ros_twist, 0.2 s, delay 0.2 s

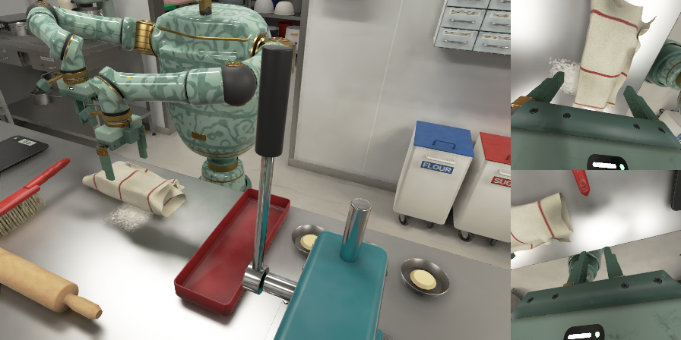R 404 -206 151, -3 0 -100, 0 -100 0, 30. L 480 2 103, 0 0 -100, -100 0 0, 110. Base. Camera 1023 627 592, -76 -35 -55, -44 90 2

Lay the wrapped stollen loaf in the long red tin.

right_twist: {linear: {x: 0.000, y: 0.000, z: 0.000}, angular: {x: 0.00, y: 0.00, z: 0.00}}
right_gripper: {position: 0.030}
left_twist: {linear: {x: -0.024, y: 0.003, z: -0.050}, angular: {x: 0.04, y: 0.02, z: -0.11}}
left_gripper: {position: 0.110}
cmd_vel: {linear: {x: 0.000, y: 0.000}, angular: {z: 0.00}}
